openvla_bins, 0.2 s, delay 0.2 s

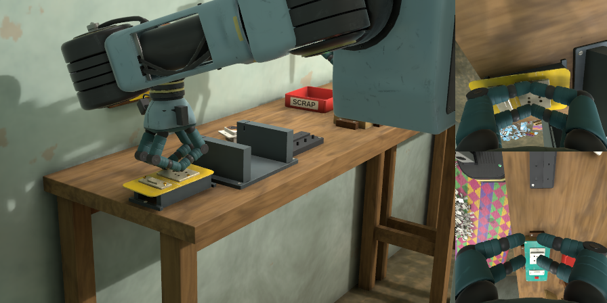R 260 -176 1501, 0 95 31, -79 -19 58, 14, tips 19 -15 109, 19 15 109, -19 15 109, -19 -15 110. L -93 39 1191, 6 97 22, 79 -18 58, 0, tips 19 5 108, 19 -7 110, -19 -5 108, -19 5 108. Base. Camera 434, 0 -95 -31

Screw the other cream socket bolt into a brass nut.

128 128 128 128 128 128 31 128 128 128 128 128 128 128 128 128 128 128 128 121 127 130 127 214 157 0 128 128 128 128 128 128 128 128 128 128 128 128 128 128 128
